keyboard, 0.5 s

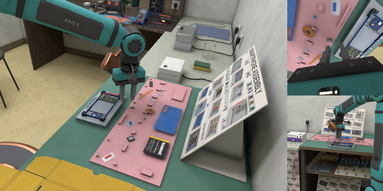R -21 475 695, -1 100 0, -92 -1 -39, 30. Camera 523, 5 55 83, 100 -9 0

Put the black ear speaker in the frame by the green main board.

> d10 s5 e5
